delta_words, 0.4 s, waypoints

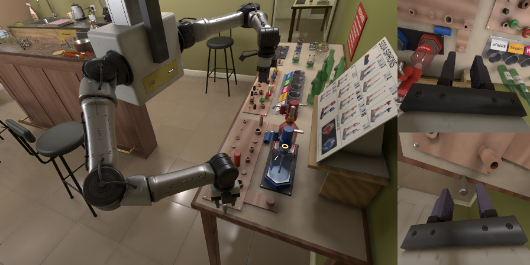R 22 679 421, 0 100 0, 99 0 11, 42. L 247 468 900, 0 100 0, 41 0 91, 29. Base. Camera 751, -7 65 76, 99 10 0

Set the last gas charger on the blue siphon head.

R down 27 near 2 L right 0 B500500500
